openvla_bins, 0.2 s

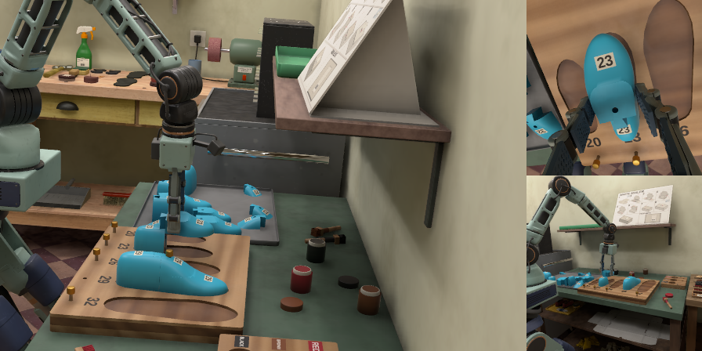R -180 84 1409, -7 92 39, -1 39 -92, 55. Base. Camera 573, 8 -96 -26

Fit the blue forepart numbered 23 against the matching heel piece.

128 129 128 124 129 129 84 128 128 128
